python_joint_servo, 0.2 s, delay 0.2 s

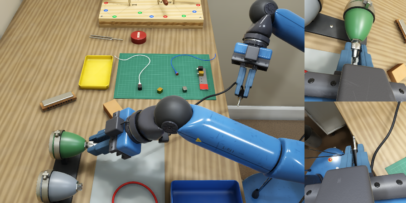R joints 17 -25 139 51 -101 -68, 326 -115 81, 30 70 -64, 92 -40 0, 11. L joints -16 20 89 -2 -58 18, 700 42 73, 76 -19 -63, -7 -98 21, 18. Torso joints 609. Base. Camera 594 554 709, -3 -71 -70, -100 4 0
right.servo_j([0.304, -0.430, 2.425, 0.888, -1.764, -1.178])
right.gripper.move(0.011)
left.servo_j([-0.284, 0.347, 1.555, -0.034, -1.010, 0.309])
left.gripper.move(0.018)
torso.move(0.609)
base.move(0.000, 0.000, 0.000)

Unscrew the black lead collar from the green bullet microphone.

right.servo_j([0.311, -0.431, 2.425, 0.890, -1.768, -1.181])
right.gripper.move(0.000)
left.servo_j([-0.109, 0.292, 1.466, 0.743, -0.793, 0.251])
left.gripper.move(0.008)
